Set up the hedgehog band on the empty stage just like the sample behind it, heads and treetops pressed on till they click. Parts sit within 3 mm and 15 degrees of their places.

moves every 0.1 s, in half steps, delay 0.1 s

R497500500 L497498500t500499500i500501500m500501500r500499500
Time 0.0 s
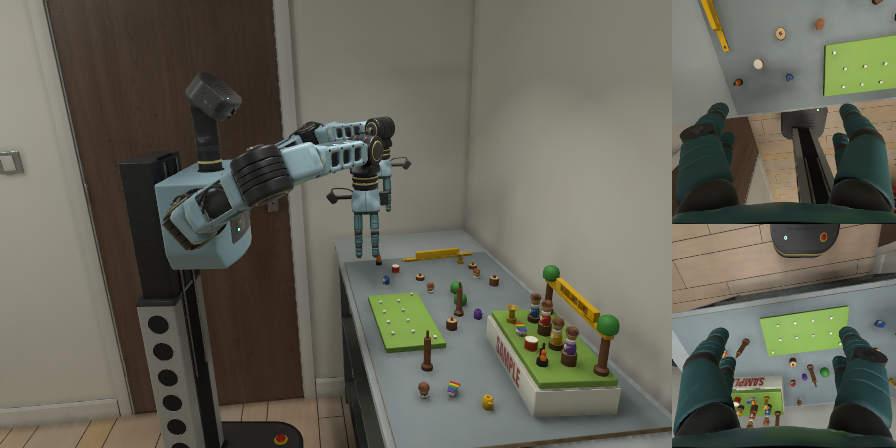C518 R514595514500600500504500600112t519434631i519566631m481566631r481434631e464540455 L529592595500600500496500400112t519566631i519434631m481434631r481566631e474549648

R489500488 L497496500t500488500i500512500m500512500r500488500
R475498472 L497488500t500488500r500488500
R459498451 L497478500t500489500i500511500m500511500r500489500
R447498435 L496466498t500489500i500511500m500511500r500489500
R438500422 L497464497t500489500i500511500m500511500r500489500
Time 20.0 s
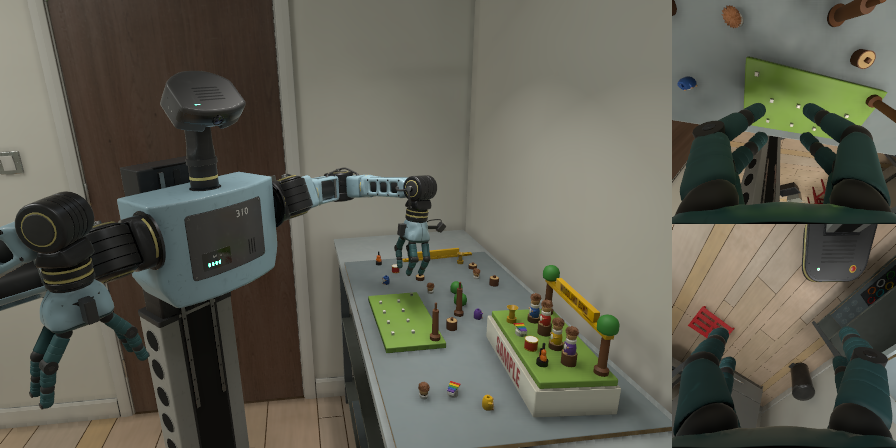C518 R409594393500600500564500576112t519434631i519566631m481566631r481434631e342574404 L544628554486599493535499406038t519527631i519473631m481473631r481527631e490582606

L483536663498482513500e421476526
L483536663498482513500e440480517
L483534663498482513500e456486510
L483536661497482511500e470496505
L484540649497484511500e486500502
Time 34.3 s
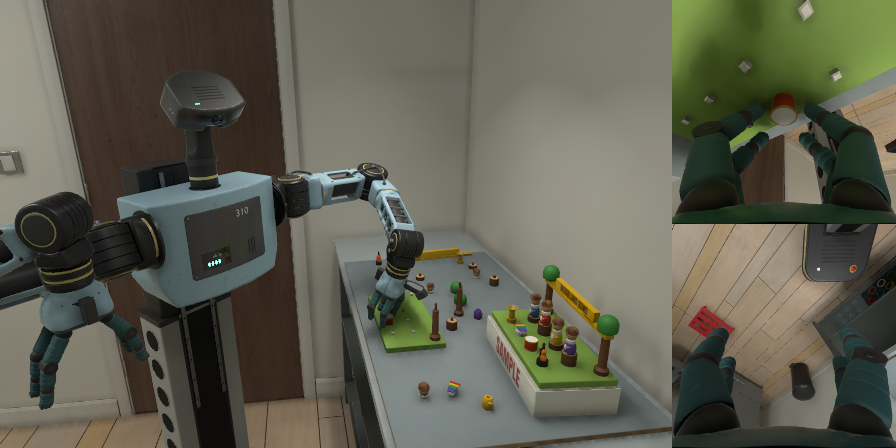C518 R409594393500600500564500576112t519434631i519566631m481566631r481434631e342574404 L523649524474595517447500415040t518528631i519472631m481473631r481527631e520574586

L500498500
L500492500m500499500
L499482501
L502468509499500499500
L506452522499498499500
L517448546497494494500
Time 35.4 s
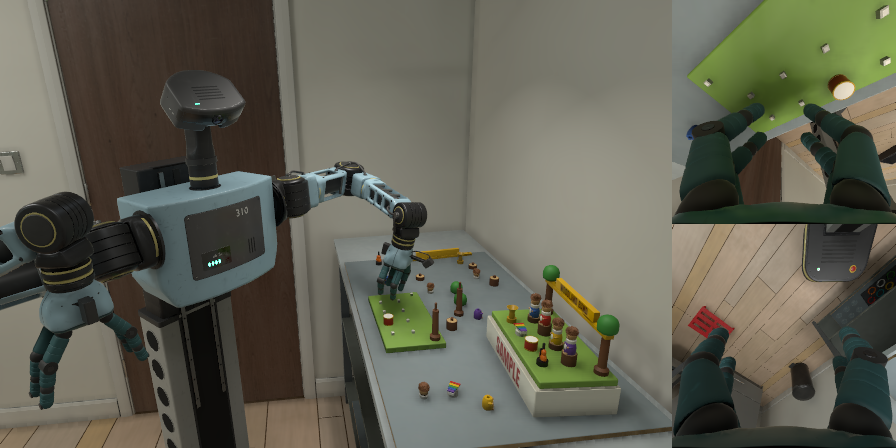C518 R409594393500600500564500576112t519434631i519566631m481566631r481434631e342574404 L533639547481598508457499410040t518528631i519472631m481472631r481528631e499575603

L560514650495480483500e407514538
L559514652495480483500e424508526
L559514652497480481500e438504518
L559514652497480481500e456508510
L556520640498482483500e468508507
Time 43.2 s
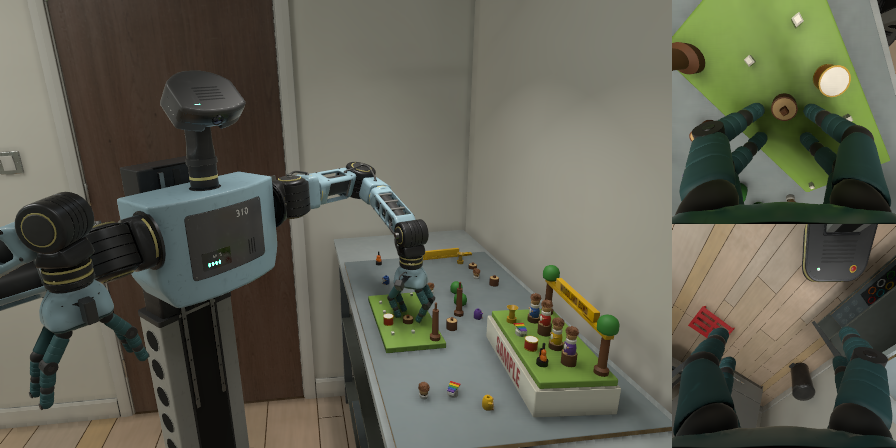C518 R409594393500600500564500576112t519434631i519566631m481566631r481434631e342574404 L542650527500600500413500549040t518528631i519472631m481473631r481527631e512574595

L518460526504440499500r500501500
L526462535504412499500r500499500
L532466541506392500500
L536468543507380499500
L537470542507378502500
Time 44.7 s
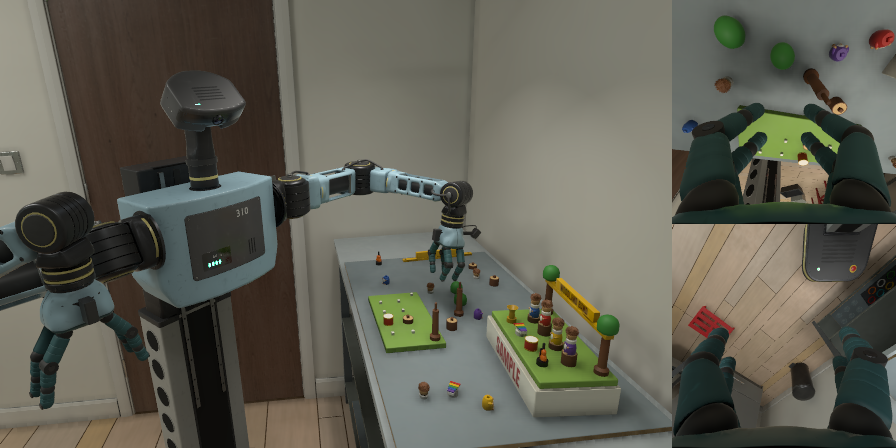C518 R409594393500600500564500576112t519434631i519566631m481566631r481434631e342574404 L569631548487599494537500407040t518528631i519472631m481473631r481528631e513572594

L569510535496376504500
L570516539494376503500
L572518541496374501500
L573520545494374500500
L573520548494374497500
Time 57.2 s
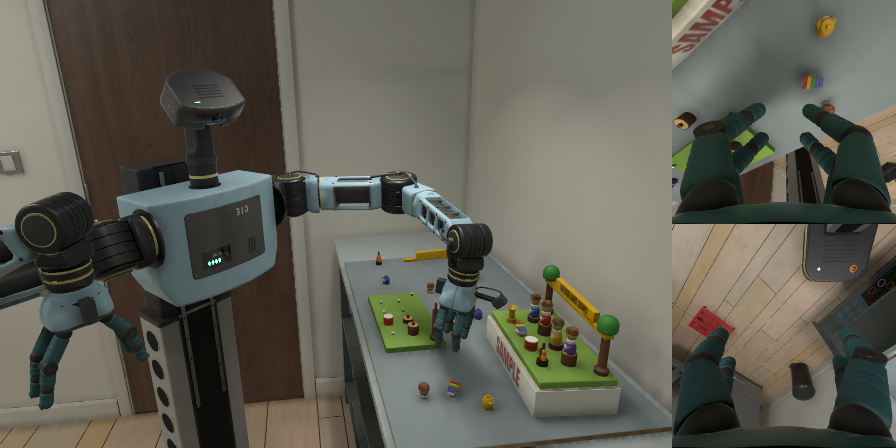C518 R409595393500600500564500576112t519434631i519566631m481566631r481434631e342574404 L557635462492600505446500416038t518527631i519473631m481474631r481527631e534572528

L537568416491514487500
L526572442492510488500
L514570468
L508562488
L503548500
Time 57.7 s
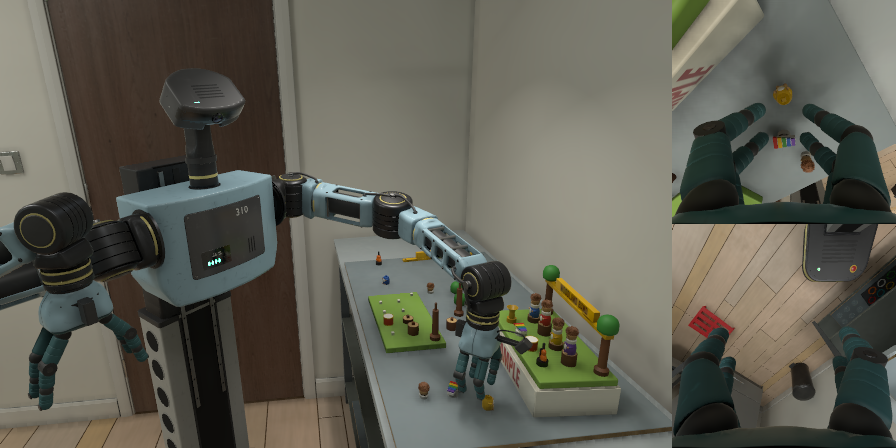C518 R409595393500600500564500576112t519434631i519566631m481566631r481434631e342574404 L564649447499600501440500420038t518527631i519473631m481474631r481527631e527580512

L500530503
L500514503
hold
hold
hold
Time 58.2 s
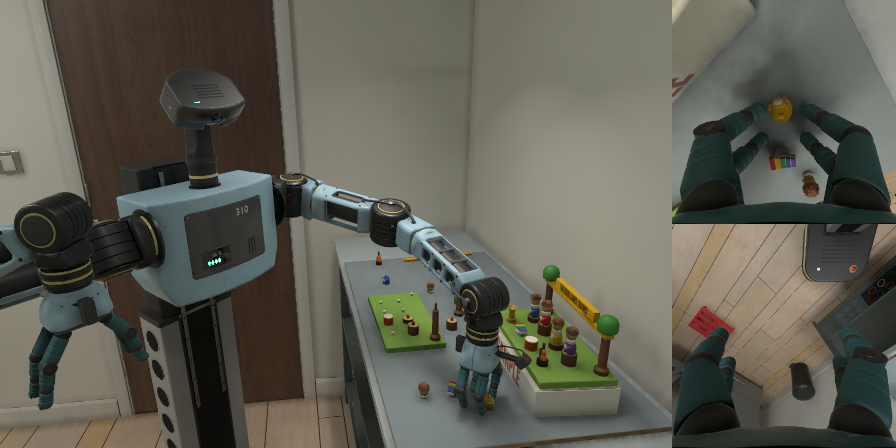C518 R409595393500600500564500576112t519434631i519566631m481566631r481434631e342574404 L564655447500600500440500420038t518527631i519473631m481474631r481527631e527582512

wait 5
L501500504
hold
L500500506
hold
hold
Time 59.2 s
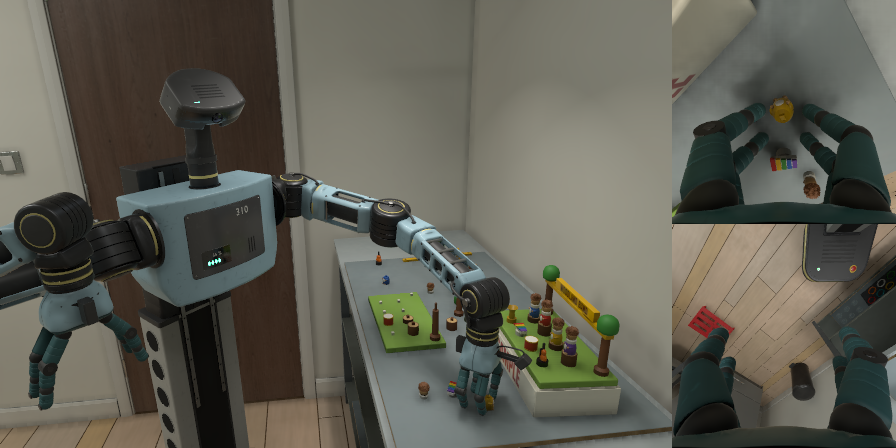C518 R409595393500600500564500576112t519434631i519566631m481566631r481434631e342574404 L564655447500600500440500420038t518527631i519473631m481474631r481527631e527582512

hold
L501498504t500495500i500506500m500505500r500494500
Lt500489500i500512500m500511500r500488500
L501498504t500489500i500512500m500511500r500488500
Lt500497500i500503499m500502500r500497499
Lt500496498i500508497m500507498r500492497
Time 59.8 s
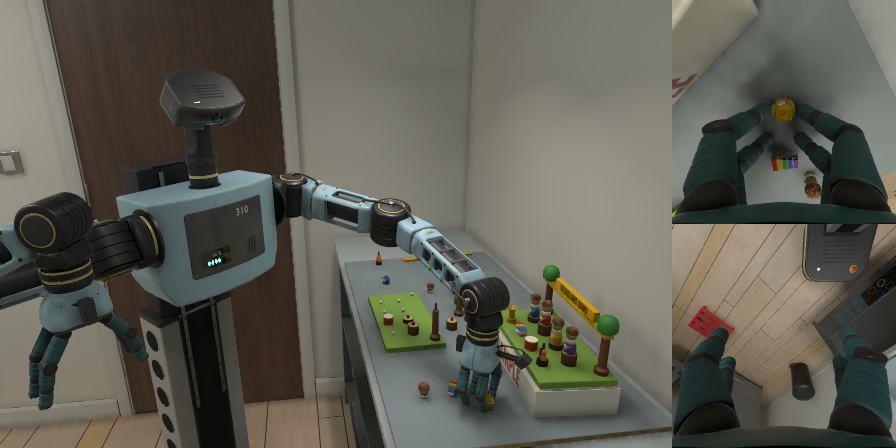C518 R409595393500600500564500576112t519434631i519566631m481566631r481434631e342574404 L564655447500600500440500420019t518517631i519482632m481484631r481516631e527582512

Lt500490496i500517493m500514494r500485494
Lt500486494i500523490m500520491r500479491
Li500521491r500485493
Lt500485495i500522491m500511495r500489495
hold
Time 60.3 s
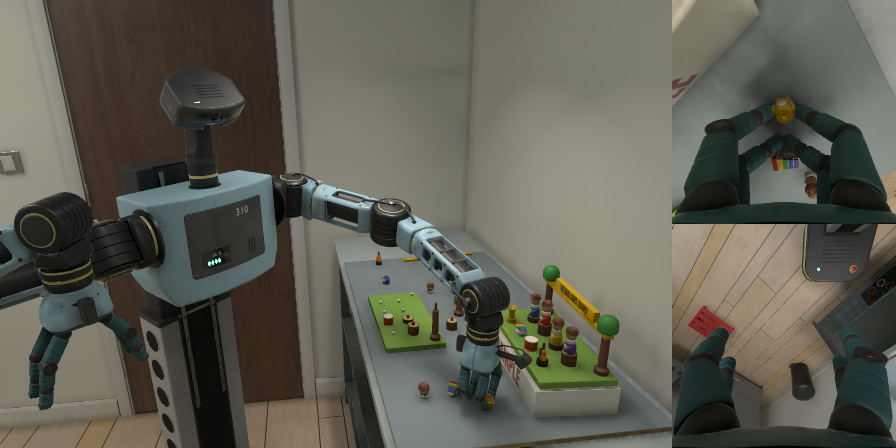C518 R409595393500600500564500576112t519434631i519566631m481566631r481434631e342574404 L565655447500600500440500420016t518516630i519484630m481494627r481505627e527582512

Lt500486495i500522490
L498496504
L497490506500498500500
L497480508500492500500
L490466519500476500500
L483452532500454500500
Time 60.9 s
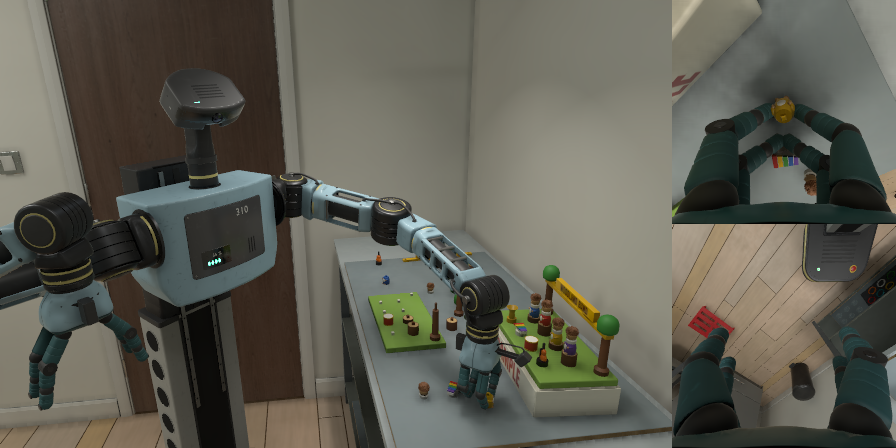C518 R409595393500600500564500576112t519434631i519566631m481566631r481434631e342574404 L564653448500600500442500419016t518516630i519484631m481494627r481505627e529580515

L473448548500428500500
L468448561499404501500e528462585
L465450569499390501500
L465452575500382503500
L468454575500380503500
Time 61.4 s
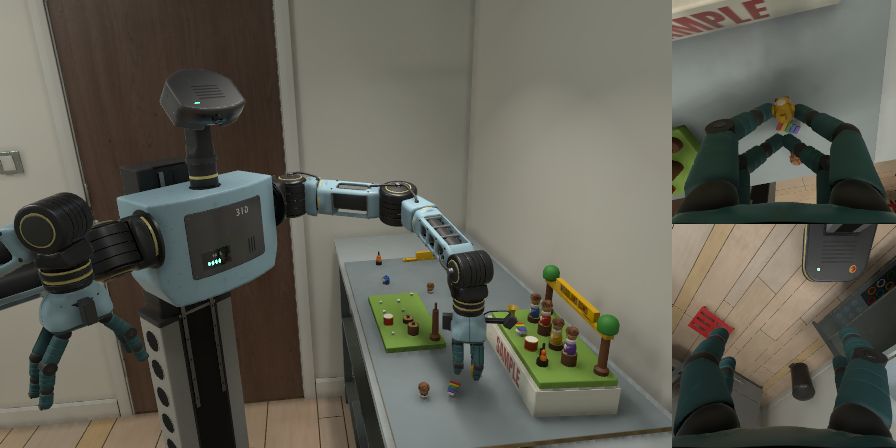C518 R409595393500600500564500576112t519434631i519566631m481566631r481434631e342574404 L559643457501600499491499400016t518516630i519484631m481494627r481505627e534574529

L470456578500380503500
L475454579501380501500
L477454580503378503500
L480454583501378504500e492480575
L481456584500378503500e488482576
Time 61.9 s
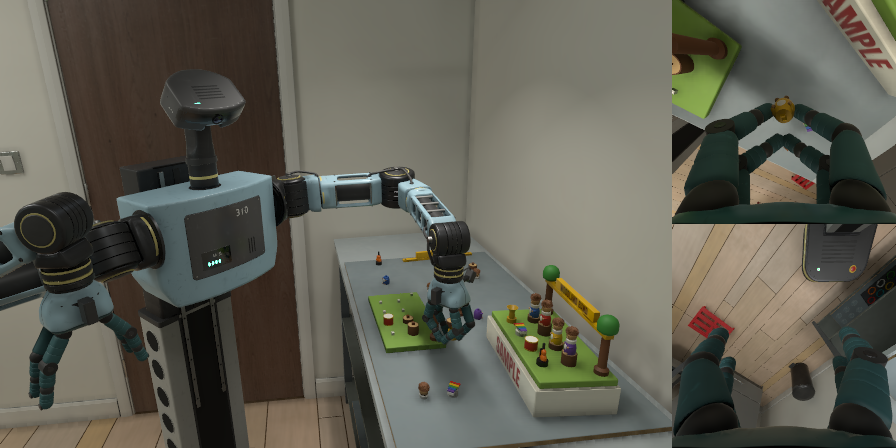C518 R409595393500600500564500576112t519434631i519566631m481566631r481434631e342574404 L553632475501600499578499438016t518516630i519484631m481494627r481505627e535568551

L483456588500380503500e482486581
L485460591501380501500e477492580
L484468595501380501500
L483480598501380501500
L483502601500378503500
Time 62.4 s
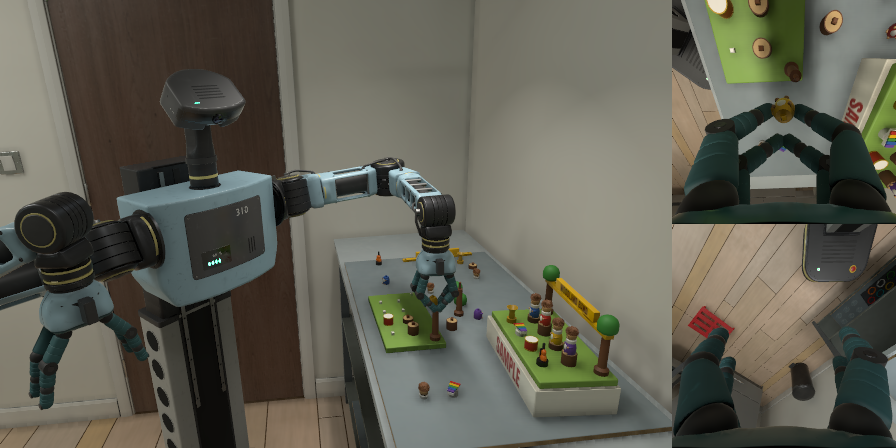C518 R409595393500600500564500576112t519434631i519566631m481566631r481434631e342574404 L550624494501600499597499523016t518516630i519484631m481494627r481505627e529567571

L482526602500380503500
L480556604501382504500
L479578599503390503500
L480588585501408501500
L481584566501430501500
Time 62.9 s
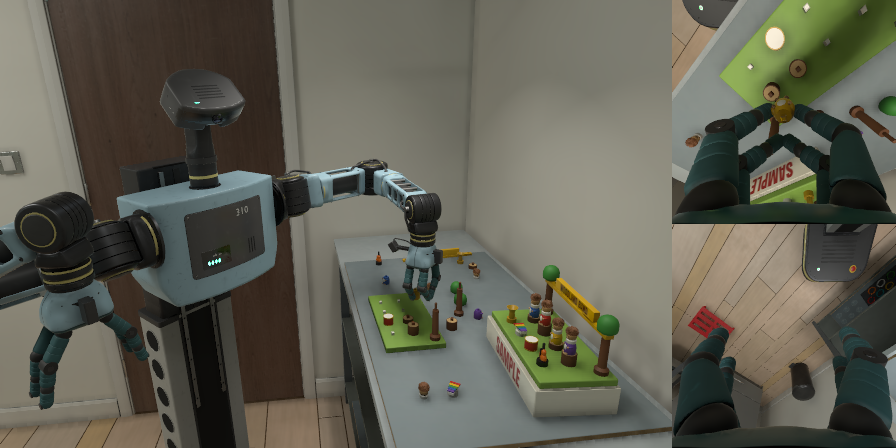C518 R409594393500600500564500576112t519434631i519566631m481566631r481434631e342574404 L546634516500600500545500589016t518516630i519484631m481494627r481505627e518572588

L488564540500458500500
L492544521500478500500
L497522508
hold
hold
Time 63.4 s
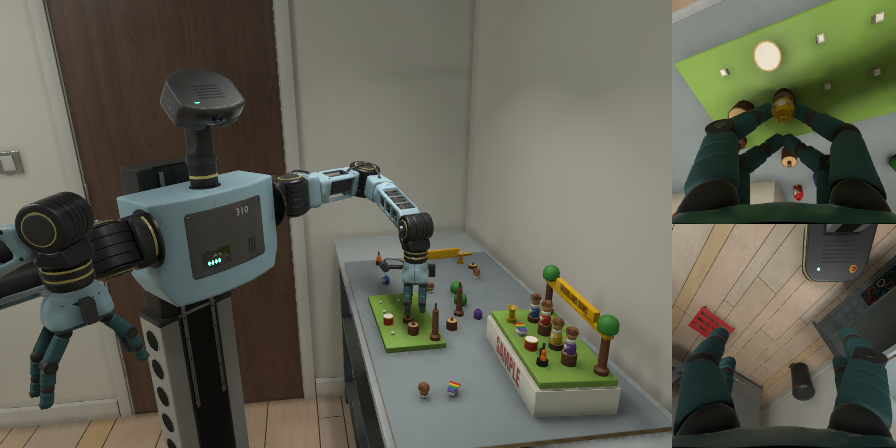C518 R409595393500600500564500576112t519434631i519566631m481566631r481434631e342574404 L544645522500600500521500598016t518516630i519484631m481494627r481505627e515573591

hold
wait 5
L499500499
hold
hold
hold
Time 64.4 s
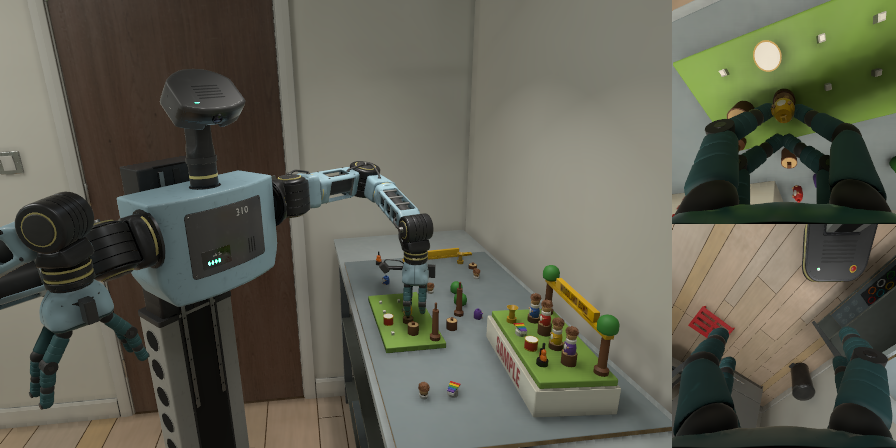C518 R409594393500600500564500576112t519434631i519566631m481566631r481434631e342574404 L544645522500600500521500598016t518516630i519484631m481494627r481505627e515573591

L499500501500498500500
L500502503500492500500
L498504504500486500500
L498506504
L498508504
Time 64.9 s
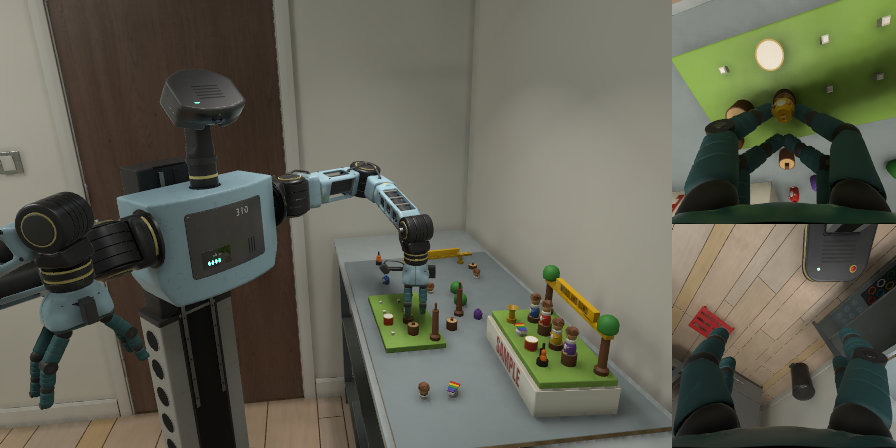C518 R409594393500600500564500576112t519434631i519566631m481566631r481434631e342574404 L544646522500600500515500599016t518516630i519484631m481494627r481505627e515573591

L499510501
L499512501
L500512500
L500510500
hold
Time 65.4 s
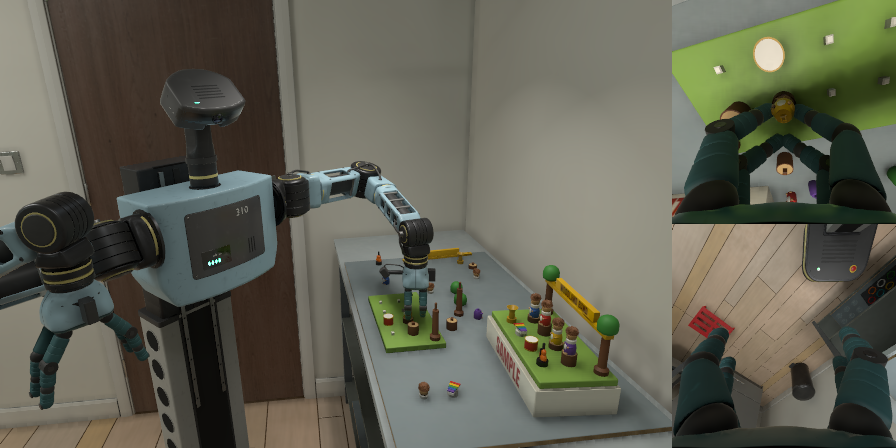C518 R409594393500600500564500576112t519434631i519566631m481566631r481434631e342574404 L544648523500600500515500599016t518516630i519484631m481494627r481505627e516573591

L499500501
hold
hold
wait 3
Lt501488495i499521491m500510495r500491495
L499500501t500495498i500510497m500504498r500496498
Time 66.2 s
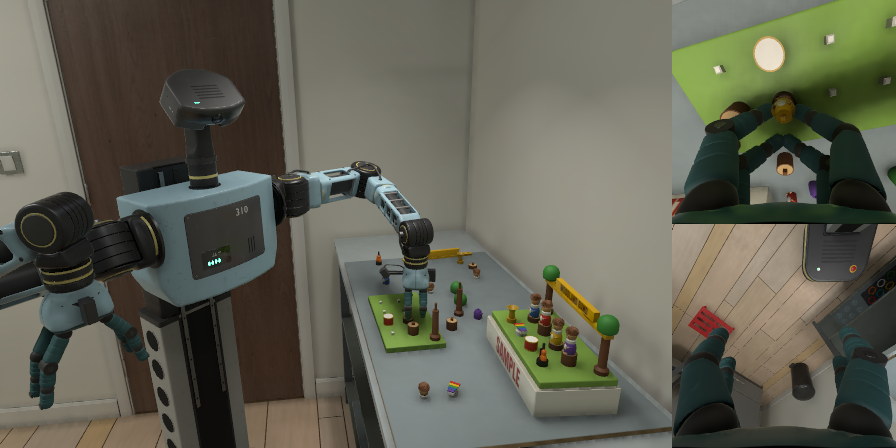C518 R409595393500600500564500576112t519434631i519566631m481566631r481434631e342574404 L544648523500600500515500599016t518516630i519484631m481494627r481505627e516573591

L499498501t500501500i500499500m500499500r500501500
Lt500502500i500497500m500497500r500502500
Lt500504500i500496500m500496500r500504500
Lt500508500i500492500m500489502r500513502
Lm500487503r500515503
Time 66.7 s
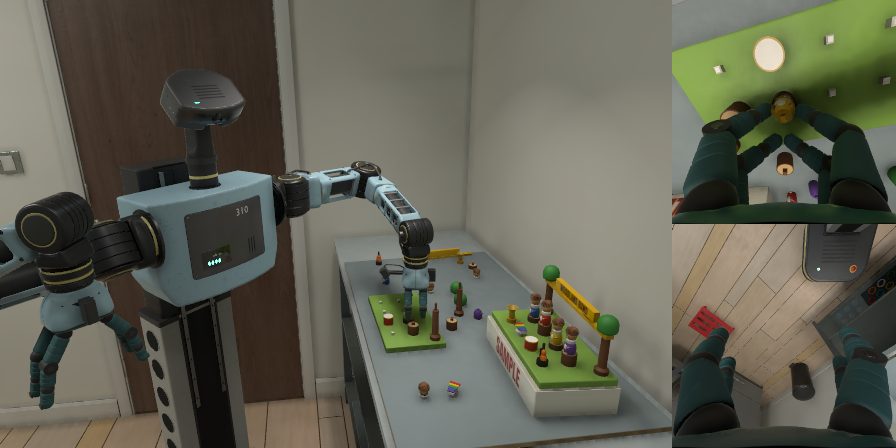C518 R409594393500600500564500576112t519434631i519566631m481566631r481434631e342574404 L544648523500600500515500599026t518521630i519479631m481488628r481511628e516573591

Lt500503501i500496500m500488503r500513503
Lm500492502r500508502
hold
L499496501
L499490501m500498500r500502500
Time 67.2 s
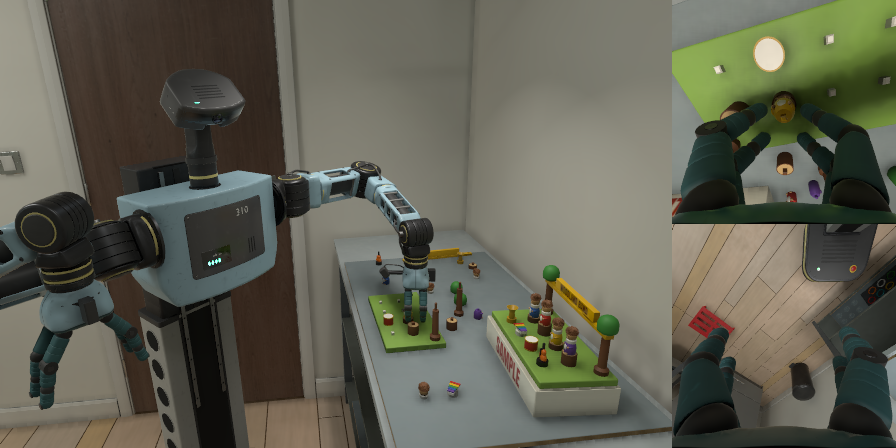C518 R409594393500600500564500576112t519434631i519566631m481566631r481434631e342574404 L544648523500600500515500599034t518525631i519475631m481476631r481524631e516573591

L499480501
L501462501500498500500
L507444502
L525430507500492500500t500501500
L549424512500486500500
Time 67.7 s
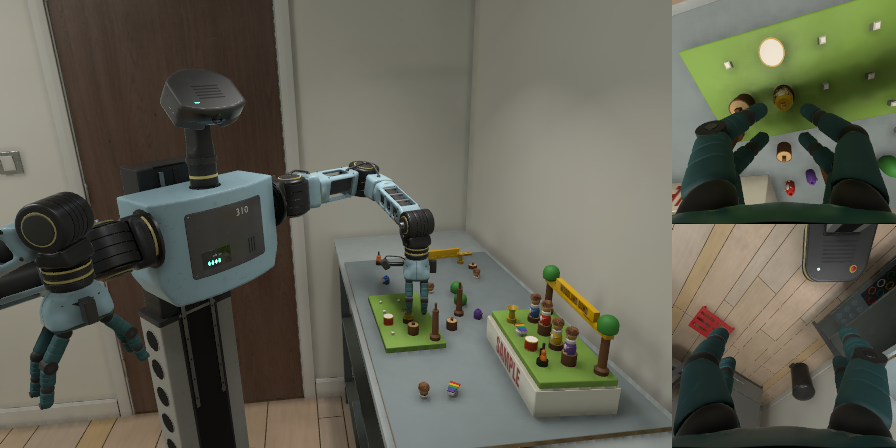C518 R409594393500600500564500576112t519434631i519566631m481566631r481434631e342574404 L546639523500600500513500599034t518525631i519475631m481475631r481525631e515573592

L581426518500478500500
L608432524500470500500
L626442529500466500500
L634454533501464499500
L633480531501464499500
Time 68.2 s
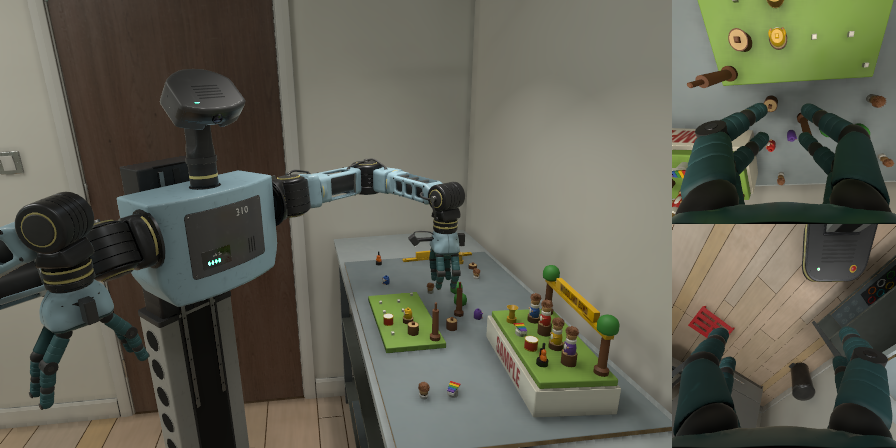C518 R409594393500600500564500576112t519434631i519566631m481566631r481434631e342574404 L566626527499600499494501600034t518525631i519475631m481475631r481525631e518571588

L624512531501466499500
L603552525500470497500
L580586520502476496500
L553604514502484496500e523516460
L531608510502490496500e519516467
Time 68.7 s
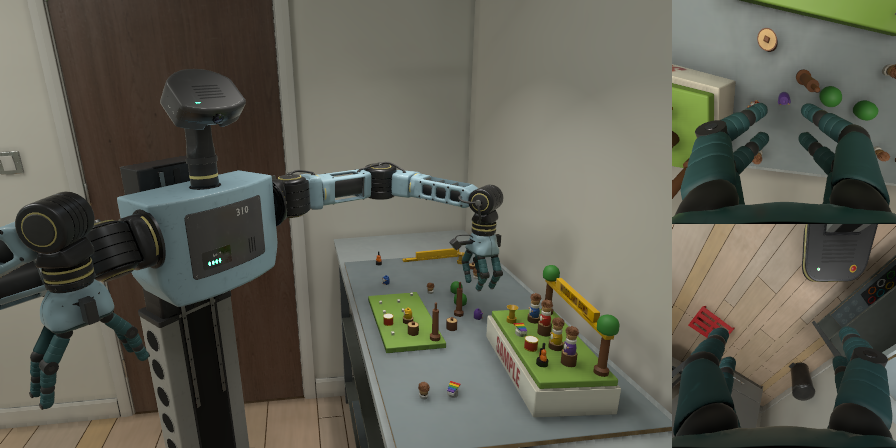C518 R409594393500600500564500576112t519434631i519566631m481566631r481434631e342574404 L590636532498600500471500596034t518525631i519475631m481475631r481525631e528572574

L515598508e508518476
L506584503
L500564503
L499546501
L499526501
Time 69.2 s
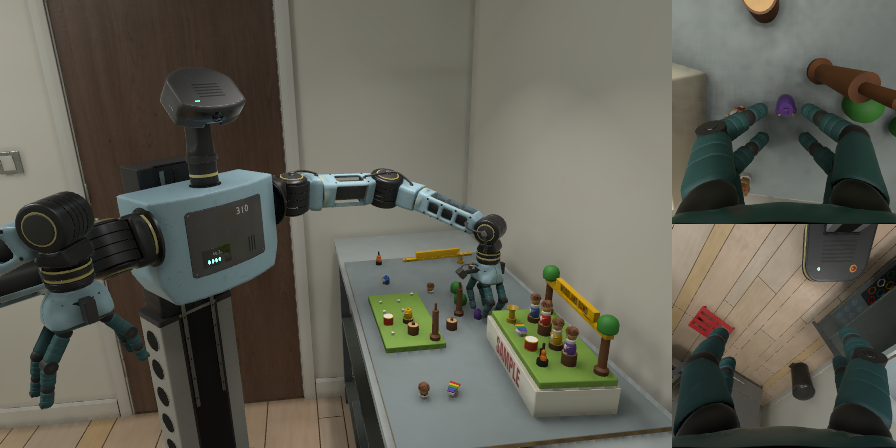C518 R409594393500600500564500576112t519434631i519566631m481566631r481434631e341573404 L592653533499600500469500595034t518525631i519475631m481475631r481525631e529576570

L499512501
hold
hold
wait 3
L496498501t500491499i500508500m500508500r500492500
Lt500487499i500512500m500511500r500488500
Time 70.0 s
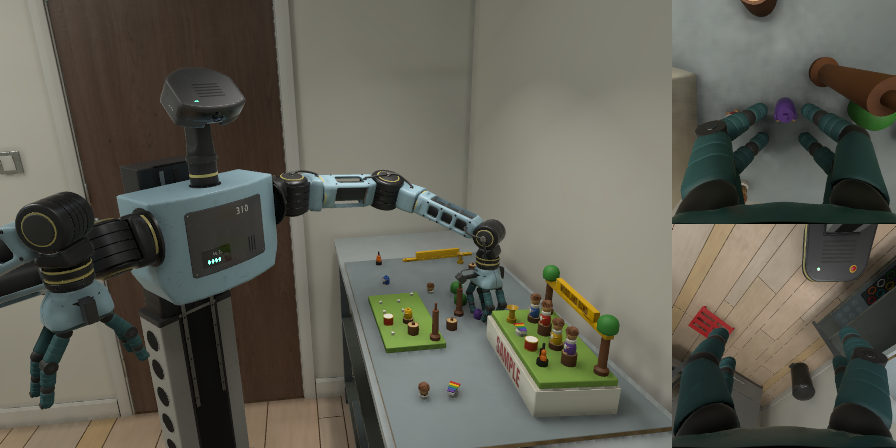C518 R409594393500600500564500576112t519434631i519566631m481566631r481434631e341573404 L592655533500600500469500595031t518523631i519477631m481476631r481524631e529577570

Lt500489500i500511500m500511500r500488500
Lt500498499i500504499m500503499r500496499
L499498501t500494497i500512495m500508496r500492496
Lt500489494i500520490m500515492r500485492
Lt500487494i500521490m500517492r500484492
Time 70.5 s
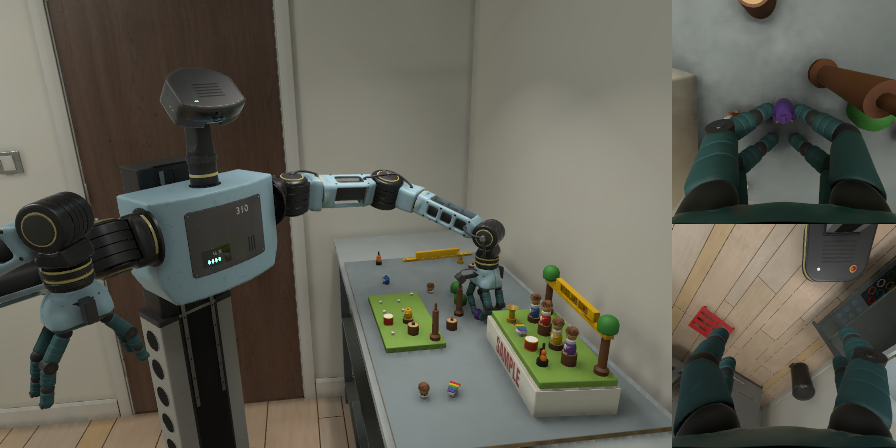C518 R409594393500600500564500576112t519434631i519566631m481566631r481434631e342573404 L592655533500600500469500595017t518516630i519484631m481491627r481508628e529577570

Lt500485494i500522490m500513494r500487494
Lm500510496
L499496501r500490496
L497486500500502500500
L494470500500506500500
L489442494500522500500
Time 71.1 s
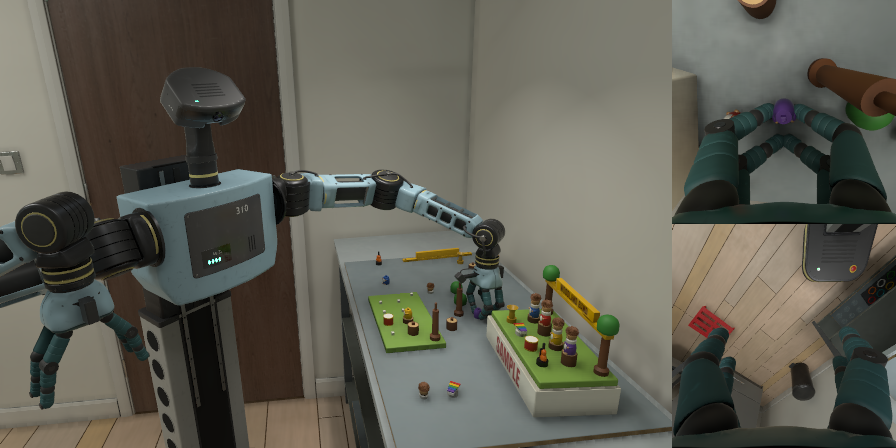C518 R409594393500600500564500576112t519434631i519566631m481566631r481434631e341573404 L592654533500600500470500595016t518516630i519484631m481494627r481505627e529576570

L481418485500540500500
L467402473500568500500
L454400464500590500500
L443418457500610500500
L434440454501620501500
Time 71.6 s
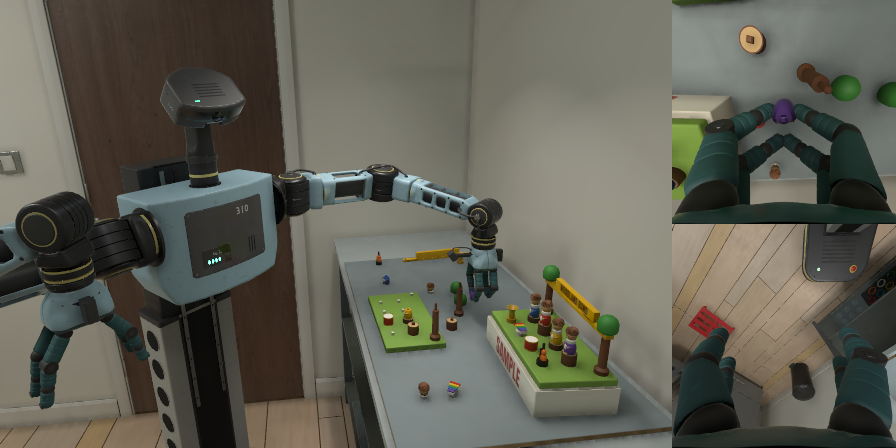C518 R409594393500600500564500576112t519434631i519566631m481566631r481434631e342573404 L586636528501600500513500599016t518516630i519484631m481494627r481505627e526572577

L429462454501626501500
L426472454500628503500
L422478458500630503500
L419480460500630503500
L417482464501630501500
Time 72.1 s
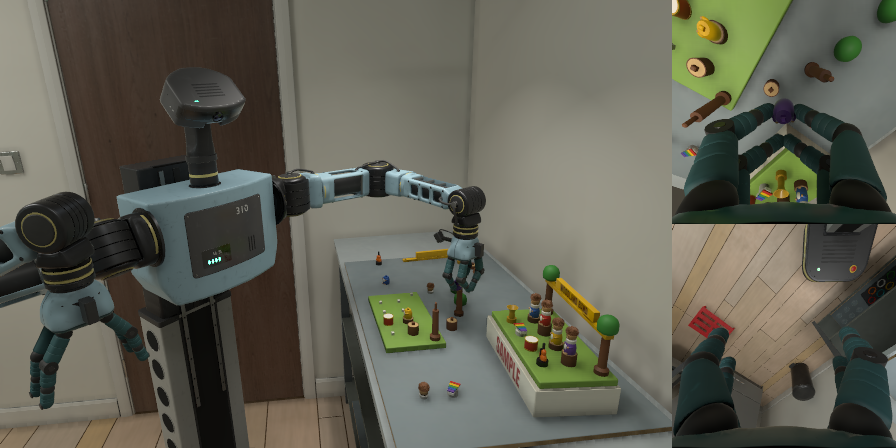C518 R409594393500600500564500576112t519434631i519566631m481566631r481434631e342573404 L571628518501600500588499548016t518516630i519484631m481494627r481505627e524571580

L417482467501630501500
L417486470500630503500
L416492476500630503500
L417502480500630503500
L420514483499628501500
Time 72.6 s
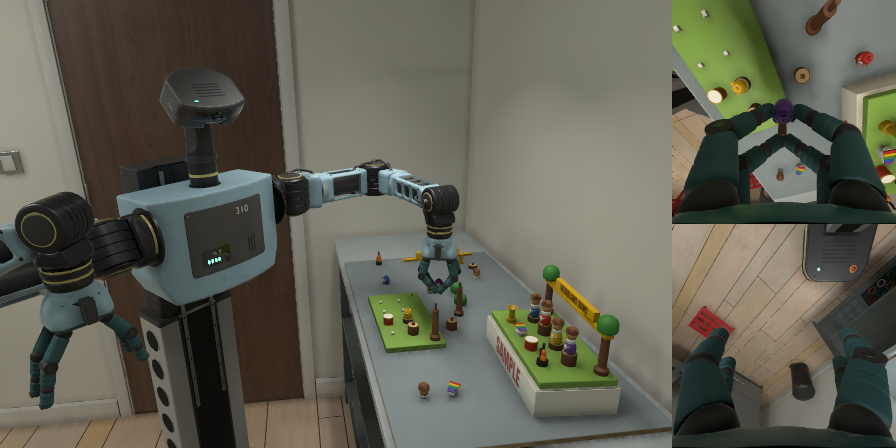C518 R409595393500600500564500576112t519434631i519566631m481566631r481434631e342573404 L553625512501600500589500455016t518516630i519484631m481494627r481505627e523571582

L426532486499626501500
L431550489500620500500
L442566493501602501500
L456570496501578501500
Re499500499 L473560497499550501500e503502497
